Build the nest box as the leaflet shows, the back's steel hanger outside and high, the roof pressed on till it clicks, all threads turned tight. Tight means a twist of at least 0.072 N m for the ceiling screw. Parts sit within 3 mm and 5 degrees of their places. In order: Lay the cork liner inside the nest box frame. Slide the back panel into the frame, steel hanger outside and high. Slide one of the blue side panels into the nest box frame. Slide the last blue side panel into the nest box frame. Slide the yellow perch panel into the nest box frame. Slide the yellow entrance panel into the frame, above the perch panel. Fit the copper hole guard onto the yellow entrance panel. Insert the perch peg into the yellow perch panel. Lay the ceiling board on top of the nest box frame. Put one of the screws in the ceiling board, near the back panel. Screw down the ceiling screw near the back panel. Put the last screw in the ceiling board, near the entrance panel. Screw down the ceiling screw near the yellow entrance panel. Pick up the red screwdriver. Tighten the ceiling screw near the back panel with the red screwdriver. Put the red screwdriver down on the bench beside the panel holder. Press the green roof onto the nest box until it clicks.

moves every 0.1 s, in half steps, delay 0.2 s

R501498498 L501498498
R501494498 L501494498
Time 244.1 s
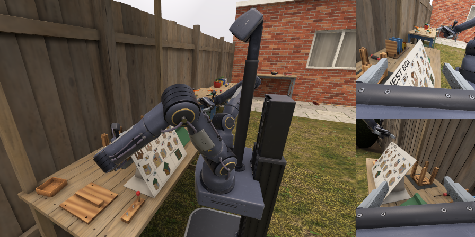C521 R532591545416507446447466577110e618542524 L450587423522507597598496478110e497533354

R503484499e500484500 L503484499e500484500
R502470501e501470503 L502470501e498468499
R502456501e500458500 L502456501e500458500
R501448498e497454495 L501448498e506456502
R501452498e497456495 L501450498e504456501
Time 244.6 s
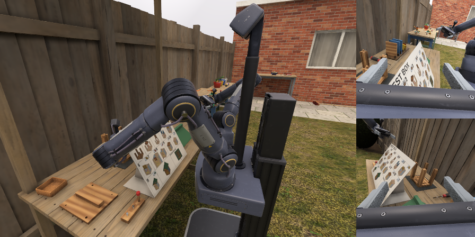C521 R532586545416507446447466577110e618538524 L450582423522507597598496478110e497530354

R503456499e498458499 L501456498e502460501
R502458501e500460500 L502460501e500460500
R501462498e501462503 L503462499e498462499
R501462498e501462503 L501460498e498460499
R503460499e502460501 L501460498e500460500
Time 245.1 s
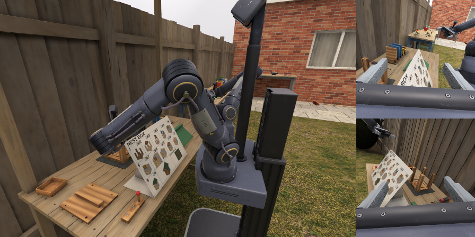C521 R532573545416507446447466577110e617526523 L450569423522507597598496478110e498518354

R502458501e500460500 L502460501e500460500
R503464499e501464503 L502464501e498462499
R501476498e504472508 L501474498e492468498
R501488498
hold
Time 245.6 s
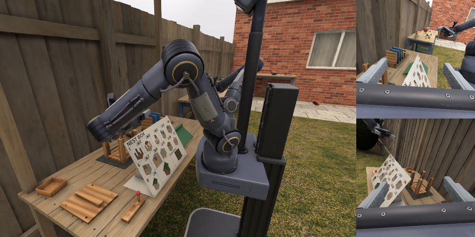C521 R532563545416507446447466577110e617515523 L450559423522507597598496478110e497507354

hold
hold
hold
B500500499
B501503493
B502508482
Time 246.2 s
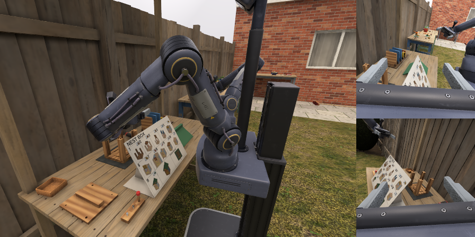C521 R532562545416507446447466577110e618513524 L450558423522507597598496478110e497505354

B503514468
B504519456
B505523446
B506526437
B507529431
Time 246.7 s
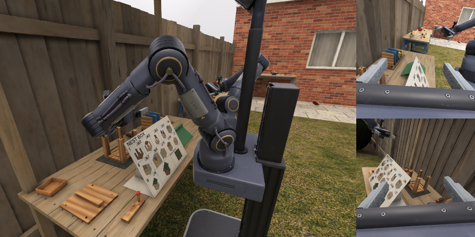C521 R540562543412507453454466582110e623513514 L447558429531507595595496470110e487505356

B507530427
B507531426
B508530428
B507528433
B506525439
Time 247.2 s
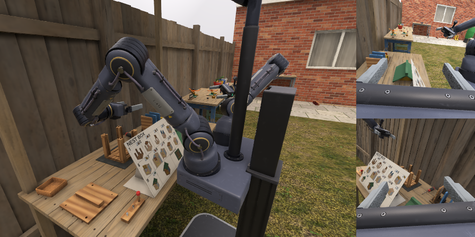C521 R560562532403507478477466591110e633513483 L440558447555507583584496446110e460505366

B505523446
B504518457
B503513468
B502507483
hold
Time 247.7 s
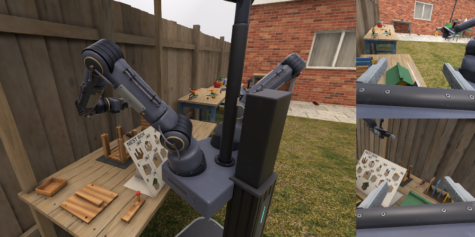C521 R574562520400507500498466594110e634513456 L438558463572507569570496428110e440505380

hold
L503498499
hold
hold
L488514498499502508500
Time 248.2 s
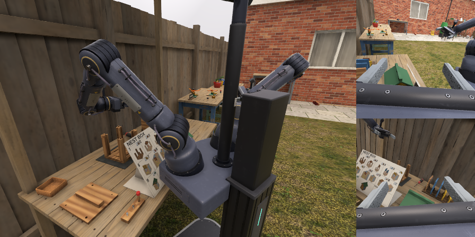C521 R576562519400507503500466594110e634513453 L439558466574507567568496426110e437505382

L473532498500504519500
L461548496501506528500
L450558492500506532500
L444564490499506535500
L440568489498508537500
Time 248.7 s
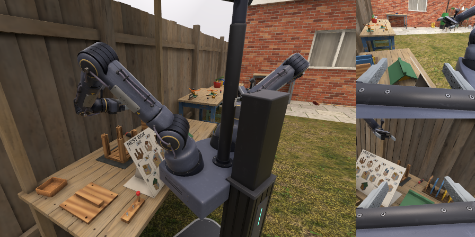C521 R576562519400507503500466594110e634513453 L433565465574516565566504425110e434507384

L439568488499510535500
L437568486499510535500
L436566483496508537500
L433566480496510537500
L430566477496512537500
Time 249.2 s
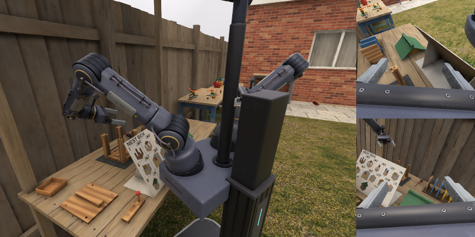C521 R576562519400507503500466594110e634513453 L417583462569541559554524419110e427515388

L428568475495510536500
L427566472493510534500
L426564469493512534500
L423564466493514535500
L424560463491514535500
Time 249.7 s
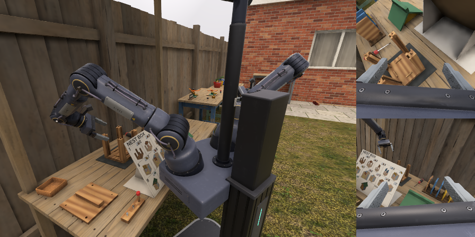C521 R576562519400507503500466594110e634513453 L397602456557565550535535413110e421523392

L423558458489514532500
L423558458489514532500
L424556454488514532500
L423552452486516531500
L421550447484516530500
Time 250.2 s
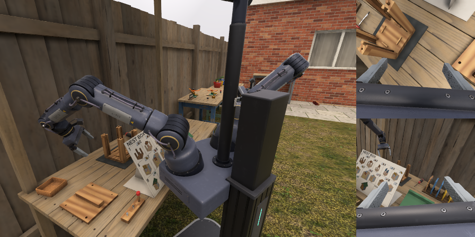C521 R576562519400507503500466594110e634513453 L375620446539585536511535407110e415533396

L423546445484516530500
L426542442482518530500
L429538441481518527500
L431534440481516525500
L437530442482516524500
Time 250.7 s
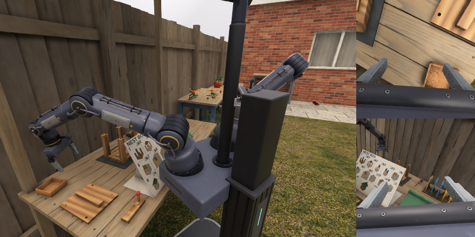C521 R575562519400507503500466594110e634513453 L354633431518597517488520403110e411544400

L452520453486512518500
L467514466489508513500
L483506482494504506500
hold
hold
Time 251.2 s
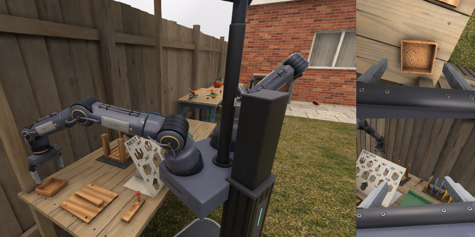C521 R575562519400507503500466594110e634513453 L339641418501600501473501404110e409553401

hold
hold
hold
L504496499
hold
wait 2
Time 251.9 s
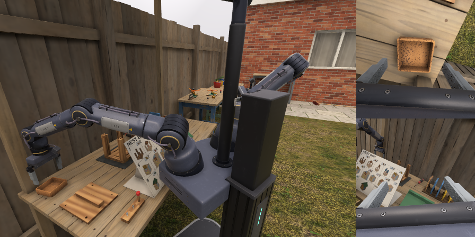C521 R575562519400507503500466594110e634513453 L338641417500600500473500404110e409553401

L503518499
L503540499499498502500
L503552497
L503550497500498500500
L503548499500498500500
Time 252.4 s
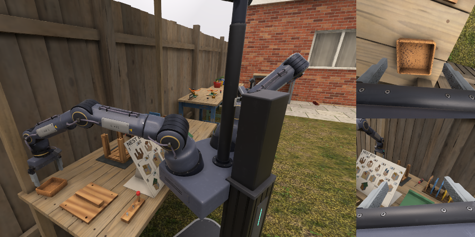C521 R575562519400507503500466594110e634513453 L339645417500600500473500404110e409555401

L502542501
L503536499500498500500
L503524499
L503512499
hold
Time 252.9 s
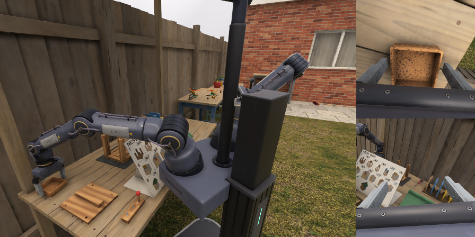C521 R575562519400507503500466594110e634513453 L339658417500600500475500403110e408565402

hold
L501498498502500501497
hold
hold
L502498501
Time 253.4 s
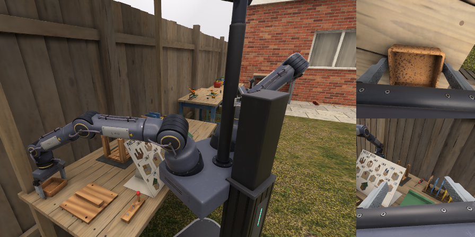C521 R575562519400507503500466594110e634513453 L339660417500600500475500403110e408566402

hold
L501498498499500502497
L501498498
L503498499500500500497
hold
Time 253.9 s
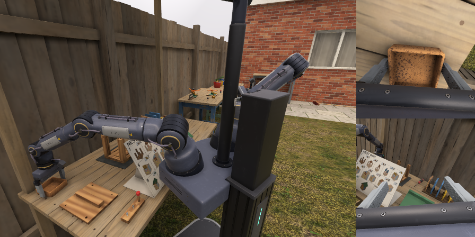C521 R575562519400507503500466594110e634513453 L339660417499600500475500403104e408566402

L503498499500500500497
hold
L500498500500500500497
hold
L501498498500500500497
